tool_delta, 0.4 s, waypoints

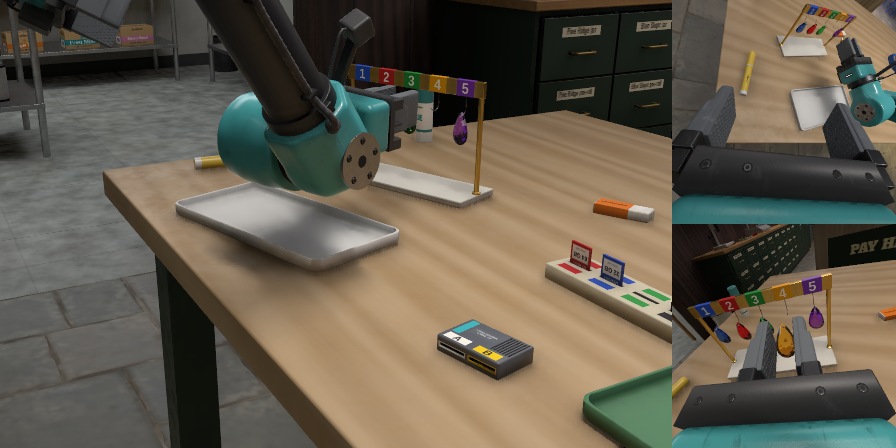R 66 187 894, 67 -1 74, 74 5 -67, 21. L -266 105 999, 87 47 16, 34 -32 -89, 94. Camera 1103, 0 34 94, 100 0 0

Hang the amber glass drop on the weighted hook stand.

R495504526501509500479 L500500500
